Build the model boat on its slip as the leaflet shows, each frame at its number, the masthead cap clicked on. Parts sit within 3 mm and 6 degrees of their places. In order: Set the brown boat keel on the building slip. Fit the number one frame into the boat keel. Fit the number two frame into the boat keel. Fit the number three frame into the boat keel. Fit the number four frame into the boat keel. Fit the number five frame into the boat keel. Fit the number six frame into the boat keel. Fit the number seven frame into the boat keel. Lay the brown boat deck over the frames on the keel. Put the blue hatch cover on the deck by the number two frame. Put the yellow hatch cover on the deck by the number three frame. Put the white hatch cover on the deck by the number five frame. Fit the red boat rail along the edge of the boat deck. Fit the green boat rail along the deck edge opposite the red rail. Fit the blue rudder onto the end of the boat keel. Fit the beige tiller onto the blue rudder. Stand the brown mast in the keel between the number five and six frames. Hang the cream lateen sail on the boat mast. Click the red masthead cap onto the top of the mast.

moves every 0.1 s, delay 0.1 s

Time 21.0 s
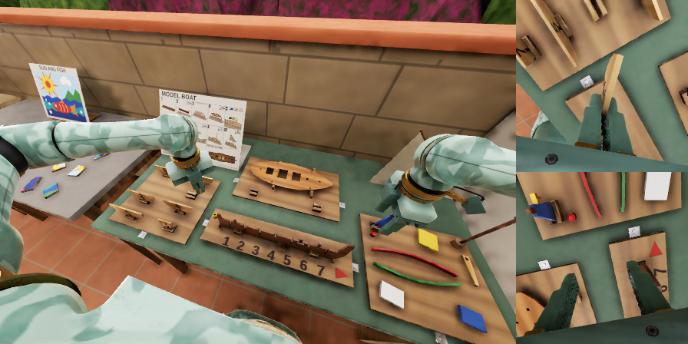C548 R585605301500600499473499404055e629539245 L458611330501600501589499545004e389548305 E517547

R538500499 L520500478500519500500
R529499499 L520500478500519500500
R521499499 L521500479500519500500
R511499499 L521501479499519500500
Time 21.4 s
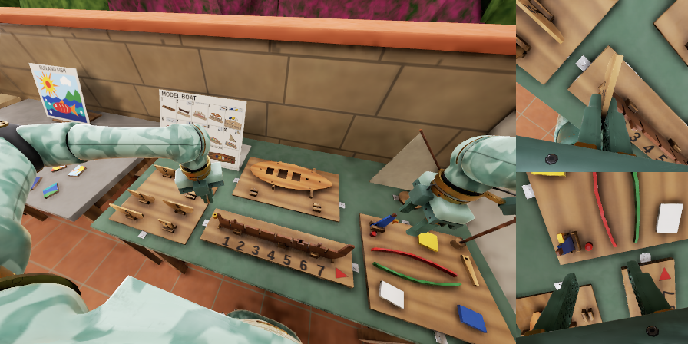C548 R597605301500600499473499404055e632539239 L465611322501600501598499522004e393549307 E517547

R504500500 L520503479499519500500
L519506479500519500500
L518509481500518499500
L515513485500517499500
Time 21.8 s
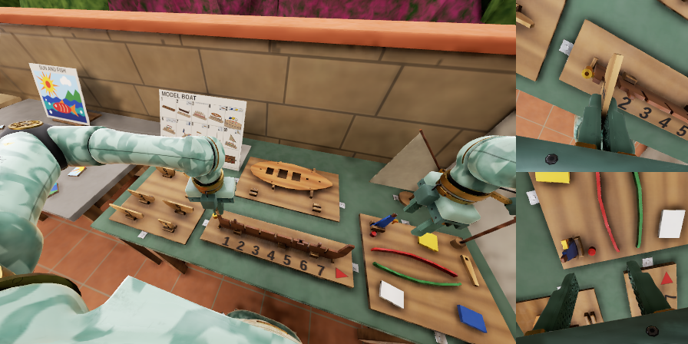C548 R599605301500600499473499404055e632540238 L475614313501600501600499491004e402553313 E517547

L510516489500515500500
L505517494500512500500
L502514498500508499500
L500508499
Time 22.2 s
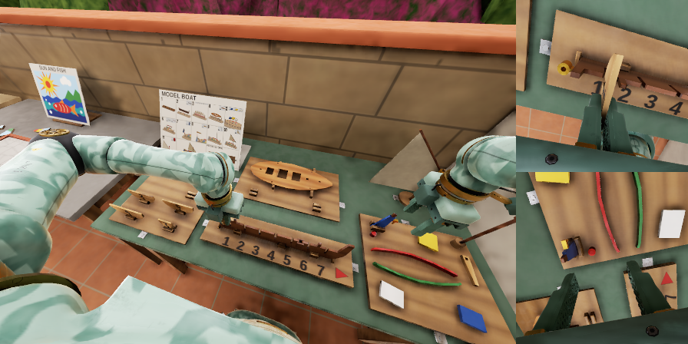C548 R599605301500600499473499404055e632540238 L478620310501600500597499474004e405557314 E517547

L499503499500501500500
L500500500
hold
hold
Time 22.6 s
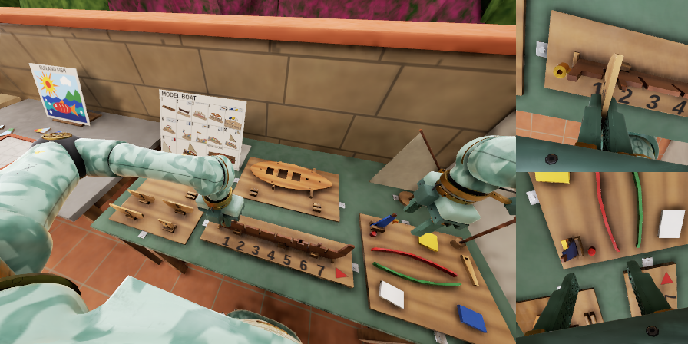C548 R599605301500600499473499404055e632540238 L478621310501600500596499472004e405559314 E517547

L500502500
L500504500
L500505500
L499505499
